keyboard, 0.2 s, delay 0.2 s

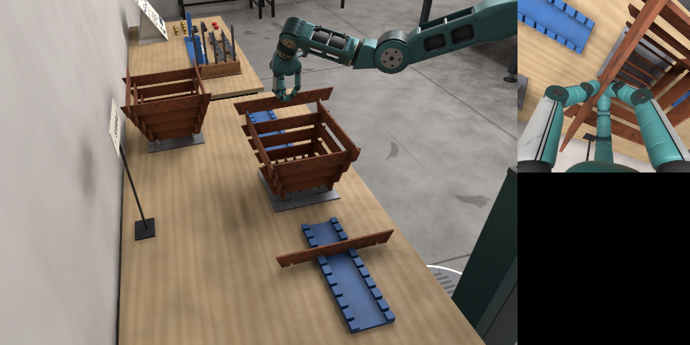R 58 582 1124, -1 100 3, 25 3 -97, 0, tips 0 -13 152, 5 3 151, -6 3 149. Base. Camera 851, -3 62 78, 100 5 0

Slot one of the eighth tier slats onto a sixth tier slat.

> a1 f7 w1 z25
